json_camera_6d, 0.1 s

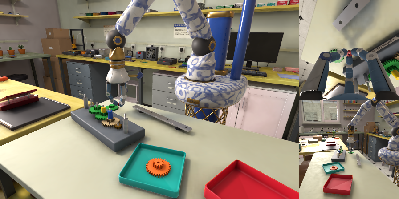R -128 11 740, 0 93 36, -43 32 -84, 11, tips 0 -13 146, 12 7 147, -11 7 146. Camera 327, 1 -93 -36
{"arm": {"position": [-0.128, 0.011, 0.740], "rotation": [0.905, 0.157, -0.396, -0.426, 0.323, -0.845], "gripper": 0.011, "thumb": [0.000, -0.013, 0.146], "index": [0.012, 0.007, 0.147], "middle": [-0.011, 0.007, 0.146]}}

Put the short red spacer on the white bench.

{"arm": {"position": [-0.128, 0.038, 0.753], "rotation": [0.904, 0.158, -0.397, -0.427, 0.325, -0.844], "gripper": 0.000, "thumb": [0.000, -0.007, 0.144], "index": [0.004, 0.003, 0.143], "middle": [-0.003, 0.004, 0.142]}}
